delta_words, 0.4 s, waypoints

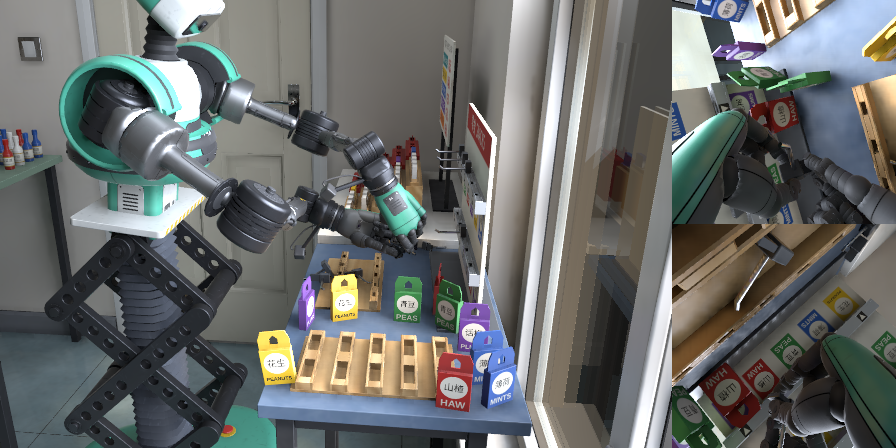R 125 488 1200, 70 16 -69, 60 38 70, 0, tips 15 36 125, 16 54 126, 7 45 63, -10 42 56, -22 42 51. L 142 463 1190, 26 77 58, -48 -42 77, 6, tips 15 -33 124, 15 -62 125, 7 -44 63, -10 -41 57, -22 -41 51. Base. Camera 583, 0 33 94, 100 0 0

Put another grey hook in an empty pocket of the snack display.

R right 0 open 8t500495500i499508500m500499507r500499506l500499503 L right 0 close 6t501487496i502513496m500499499r500498499l500499500 B500500500
